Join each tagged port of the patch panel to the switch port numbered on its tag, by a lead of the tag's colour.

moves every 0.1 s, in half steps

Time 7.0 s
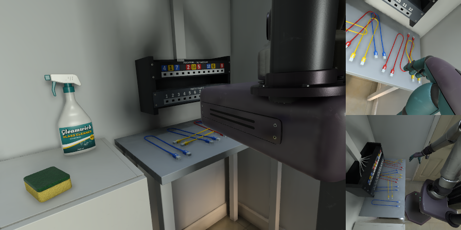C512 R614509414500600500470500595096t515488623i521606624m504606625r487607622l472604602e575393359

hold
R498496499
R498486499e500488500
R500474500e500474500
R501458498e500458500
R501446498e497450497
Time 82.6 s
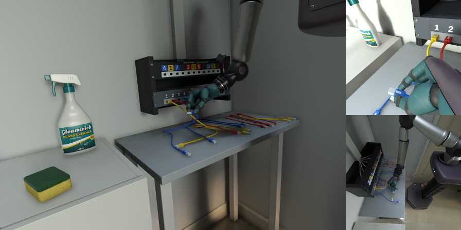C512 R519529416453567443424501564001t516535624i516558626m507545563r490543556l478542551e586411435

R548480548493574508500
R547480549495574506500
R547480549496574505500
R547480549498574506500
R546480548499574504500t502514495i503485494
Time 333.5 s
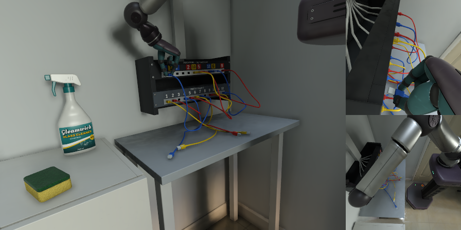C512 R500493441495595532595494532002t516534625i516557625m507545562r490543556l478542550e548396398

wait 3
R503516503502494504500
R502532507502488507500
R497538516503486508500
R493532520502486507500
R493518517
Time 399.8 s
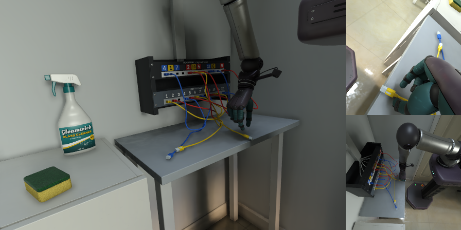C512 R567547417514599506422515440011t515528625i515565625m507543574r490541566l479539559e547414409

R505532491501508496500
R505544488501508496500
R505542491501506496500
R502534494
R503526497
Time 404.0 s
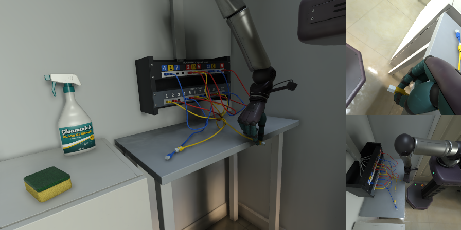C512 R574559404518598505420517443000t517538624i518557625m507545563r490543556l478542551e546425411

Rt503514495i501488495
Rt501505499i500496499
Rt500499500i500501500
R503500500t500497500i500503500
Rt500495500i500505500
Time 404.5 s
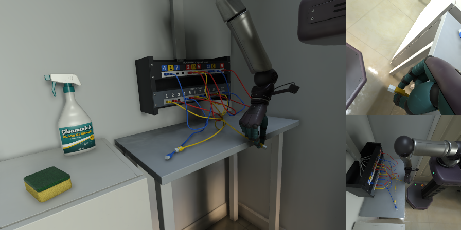C512 R575560403517598505420517443002t517536624i518559625m507545563r490543556l478542551e546427412

Rt499492500i499507500m500499505r500498504l500498503
Ri498505500m500498507r500499504l500499503
Rt499496500i498502500m500498507r500498507l501498506
Rt499499500m499500506l501499502
Rm499500505r500500504l501498503
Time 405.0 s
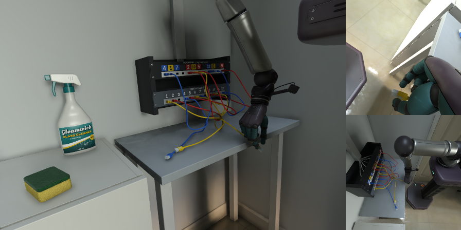C512 R575560403518598505420517443011t516528624i516565625m507543570r490540563l478540556e547427412

Ri499500500m500500502r500500502l501499503
Rm500500502r500500502
Rr500500502l500500502
hold
Rr500500501l500500501
R501488498
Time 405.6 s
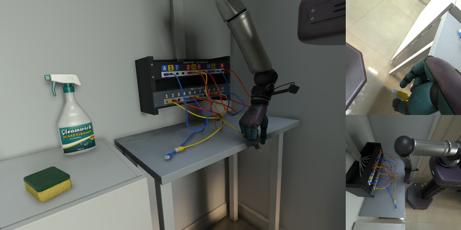C512 R575560403518598505420517443011t515528624i515566625m506543574r490541566l479539559e547427412

R503468500499500502500
R506450505495498512500
R511442512489494530500
R520446520482488548500
R526454528477484560500
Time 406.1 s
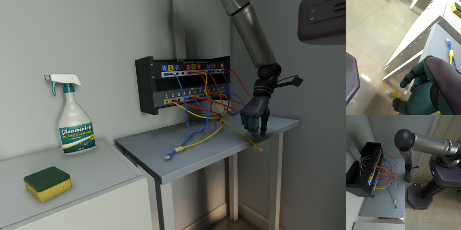C512 R575553404509600502420508441011t515528624i515566625m506543574r490540566l479539560e552422417

R530464532473480567500
R532472533470476570500
R530484532469474569500
R526496528467474564500
R517514520470476556500
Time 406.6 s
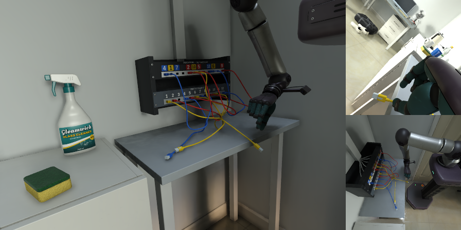C512 R579546411462590479439458433011t515528624i515566625m506543574r490540566l479539560e574433433

R511534509476482543500
R503546500485488526500
R495550493
R494540492
R495526493
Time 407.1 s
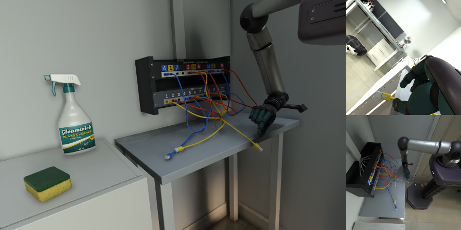C512 R579554411448578465455440434011t515528624i515566625m506543574r490540566l479539560e583450436

R500512497500500500500
hold
R501500498
hold
R498502496500498500500t500494500i500505500
R489510488500492500500
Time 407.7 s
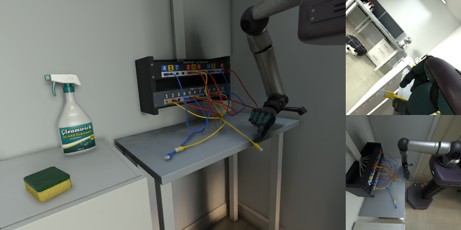C512 R578555410448578465455440434012t515527625i515566625m506543574r490540566l479539560e583451436

R477520477497486500500
R474528475497484500500
R477534477498488499500
R486532485500492500500
R492528491
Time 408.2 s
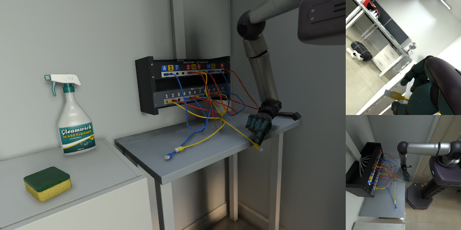C512 R574561406452578459460439431019t515522624i515570625m506544574r490540566l479539560e579456433

hold
R500510497
hold
hold
hold
Rt500506500i500496500
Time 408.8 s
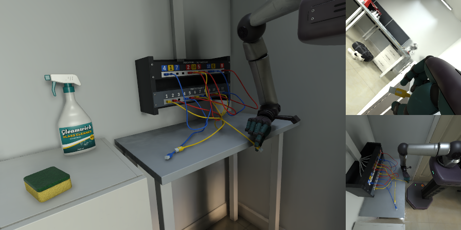C512 R574563406452578459461439431019t515522624i515570625m506544574r490540566l479539560e579458433

hold
Ri500496500
R501498498t500505500i500496500
Rt500504500i500496500
Rt500504500i500496500
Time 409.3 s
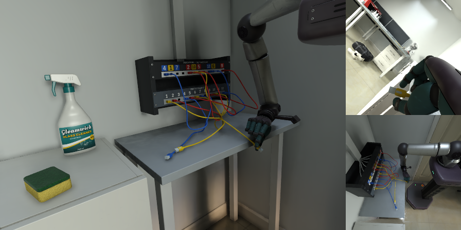C512 R574563406452578459461439431009t515530625i516565625m506543574r490540566l479539560e579458433

Rt500504500i500496500
Rt499504500i500496500
Rt499505500i500496500
Rt500501500i500499500
Rt501507497i501492497m500500499r500500499l500500499
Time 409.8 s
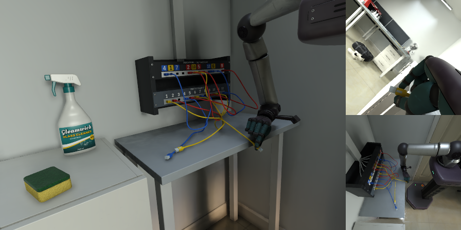C512 R574563406452578459461439431003t515534625i515562626m506543574r490540566l479539560e579458433

Rt502514495i503485495m500500497r500500497l501500497
Rt502519493i503481493
Ri503483493m500500497r500500497
R503496500i503482493m500500497r500500497l501500497
R503490500m500500497
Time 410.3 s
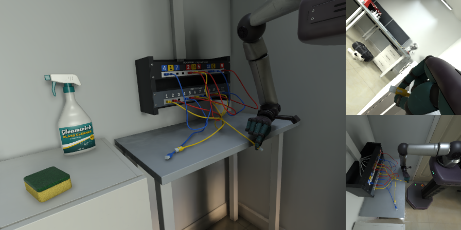C512 R574563406452578459461439431001t515536624i516559625m506544570r490540562l479539556e579458433

R504484501m500500497r500500497
R504478501m500500497r500500497l500500498
R506478502
R506478502m500500497r500501497l500501498
R503482503
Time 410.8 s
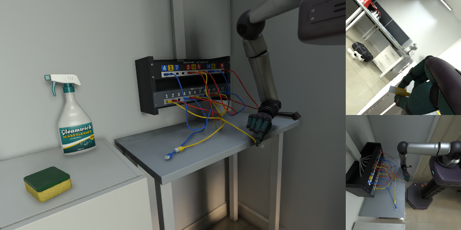C512 R575559407452578459461439431001t515536624i517559625m506544566r490540559l479539553e579455433

Rt502518493m500500497l500501499
hold
R501498498t503517494m500501498r499501499l500501499
hold
hold
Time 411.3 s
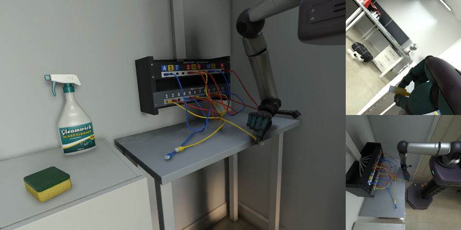C512 R575558407452578459461439431001t516536624i517560625m506545563r490542557l479541551e578454434

Rr500501499l500501500
R498490499501504496500t503525489i503475488m500500501
R493470502502514489500t504530486i505470485
R485446505503526479500i505469484
R476426506504536471500
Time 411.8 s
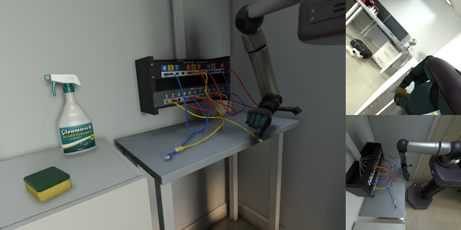C512 R574555407454580463454442433000t516537624i516559625m506545563r490543556l478542551e577448434

R469418508502544467500m500500499
R465420509499550467500
R464428511495554469500e473396479
R462438509492556469500
R461444511490556472500
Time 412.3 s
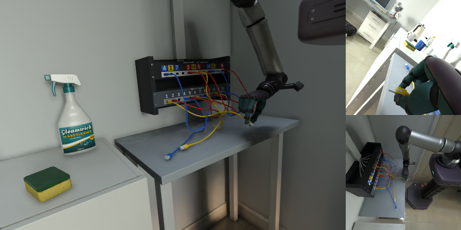C512 R567540410463590476423456454000t517537624i516559625m506545562r490543556l478542551e571426431

R461450511488558474500
R461452514486560477500
R461452514483562477500
R461452517480562480500
R464450519479564481500
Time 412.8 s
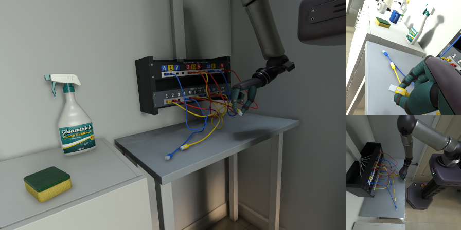C512 R559531413470594481405469495000t517537624i516559625m506545562r490543556l478542551e569410425

R467450522476564484500
R470448525475566486500
R473448524474568490500
R476448527474568493500
R481448528474568496500t502530486
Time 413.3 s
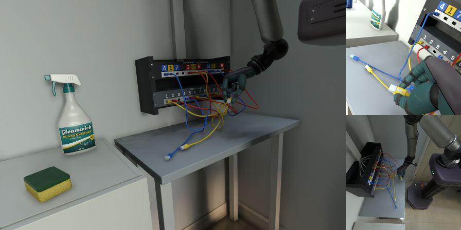C512 R553520418470593478412481543000t517537624i516559625m506545562r490543556l478542551e570395418

R485448532474568499500e513436458
R491448535475568502500e514440459
R494448537476568506500e517444459
R498448538478570510500
R503448540479570511500
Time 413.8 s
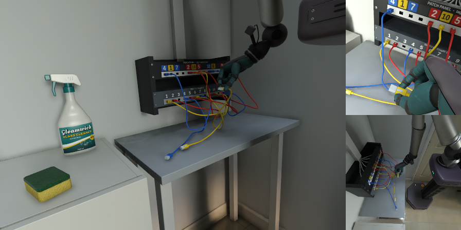C512 R550510425458588479442491581000t516537624i516559625m506545562r490543556l478542551e574383410

R507448541482570514500
R511448545484570515500
R516450546485570517500
R520450550488570516500
R522452551491570516500
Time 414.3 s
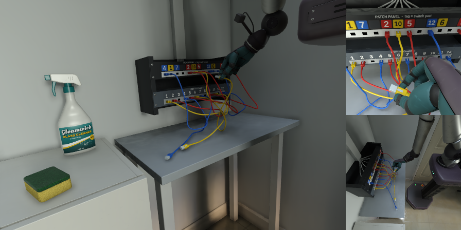C512 R551500435442581494488499599000t516537624i516559625m506545562r490543556l478542551e579374402

R525454554494572516500
R529456555494572516500e492470448
R534456562497572516500
R535458566497572513500
R536464569498572511500
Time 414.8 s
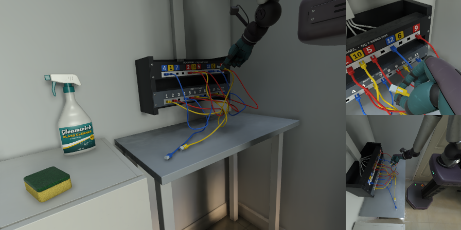C512 R556491448438575521536504593000t516537624i516559625m506545562r490543556l478542551e578368392

R533470572496572507500
R530478575495568503500
R527484575492564501500
R524492572489558498500
R518496564489550498500
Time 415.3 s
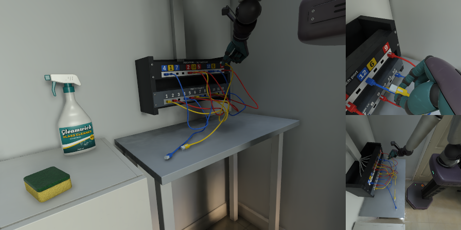C512 R563487464452575544574508567000t516537624i516559625m506545562r490543556l478542551e569368384

R512496550491538498500
R507496538493528499500e406554455
R503494530497520500500e428546466
R503496518499512502500e456532480
Re478516491
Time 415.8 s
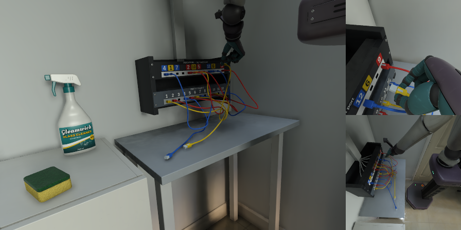C512 R564486472462578549586510550000t516537624i516559625m506545562r490543556l478542551e553377376

Re493506499
R504500501500502500500e499502502
Re499502502
Rt502529486i507469483
hold
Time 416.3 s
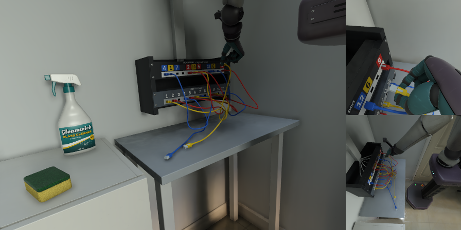C512 R564487473462578550587511549000t516537624i516559625m506545562r490543556l478542551e552378375

R504498498
hold
R503502503497498497500
R499504507490496494500
R495508514484494488500
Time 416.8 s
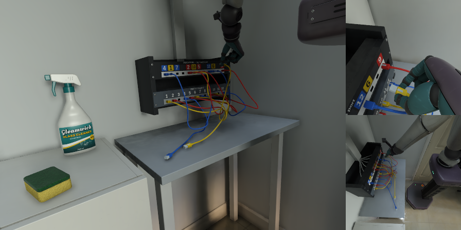C512 R564487473463580548586510549000t516537624i516559625m506545562r490543556l478542551e554377377

R493510520479492484500
R491514522477490480500
R490514520476490479500
R487514521476490479500
R487514521477490480500
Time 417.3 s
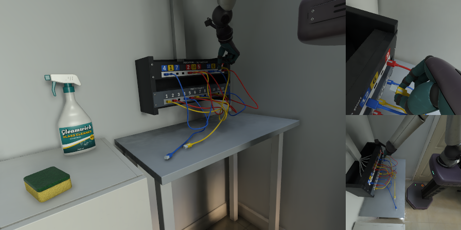C512 R562491477473591532584506553000t516537624i516559625m506545562r490543556l478542551e568373391

R486514525482492484500
R483514528488494489500
R487510523492496493500
hold
hold
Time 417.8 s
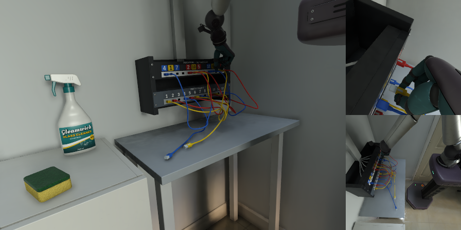C512 R559493482478594525583505556000t516537624i516559625m506545562r490543556l478542551e570376399

hold
hold
hold
R496500505
R493500508
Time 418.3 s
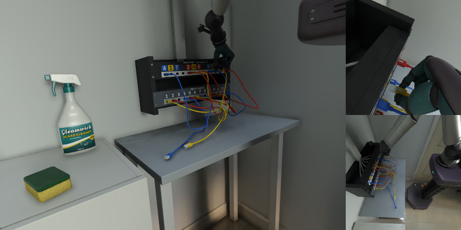C512 R559493482478594525583505556000t516537624i516559625m506545562r490543556l478542551e570376399

R494500510
R496500507
R498498506
R499498504
R499498504
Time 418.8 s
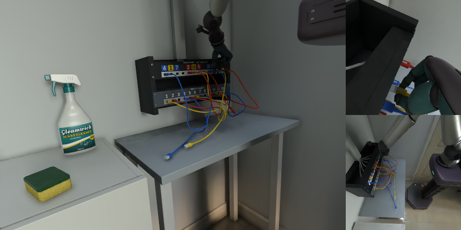C512 R558493484478594525583505556000t516537624i516559625m506545562r490543556l478542551e570377400

R499498504
R499498504
hold
hold
hold
R499498504t501528487i506469484
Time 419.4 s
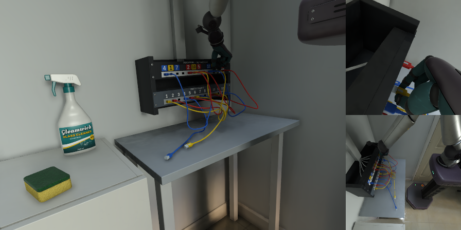C512 R557493484478595525583505556000t515537624i516559625m506545562r490543556l478542551e570378401

R495498509t501527488i506470485e490508502
R491498513e490510505
R490498515t502523490i505473487e492510506
Rt502518493i504477490e498506506
R496498505t503512496i503484494
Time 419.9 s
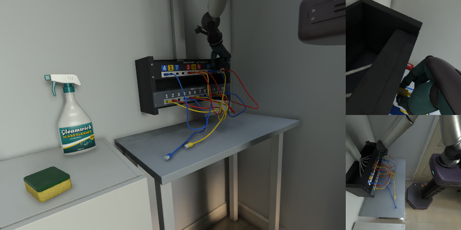C512 R557493486479595524583504555000t512538623i517560625m506545562r490543556l478542551e569379401

R498498499t502504499i500494498
R501498496t502499500i498501500
Rt502497500i499503500
R502500494502500501500i499502500
R505500491507502504500
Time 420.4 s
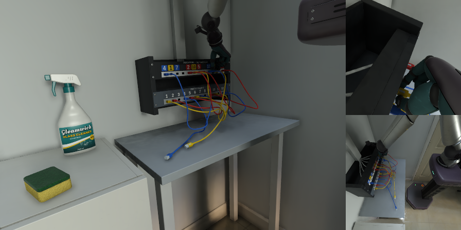C512 R556493486478594525583505556004t513534623i516563625m506545562r490543556l478542551e569378401

R508500488515504508500
R508500485520506510500
R509502484525508511500
R509504484526508513500t499499500i500499499
R512504484526508513500
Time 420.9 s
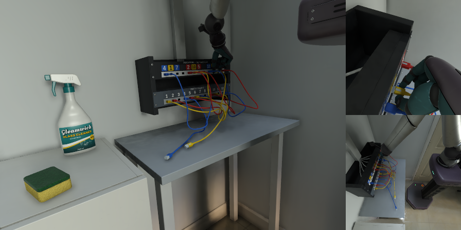C512 R557494484474589538585503553004t514535623i516563625m506545562r490543556l478542551e561379394

R512502484526508513500t499498500i500499500
R512502484526508513500t500499500
R510502485528510511500t502501500i500499500m500499512r500498510l501497508
R510502485528510511500t502498501i500501500m500499509r500498507l501498506e392590410
R509502487525510511500i500501500e398600410
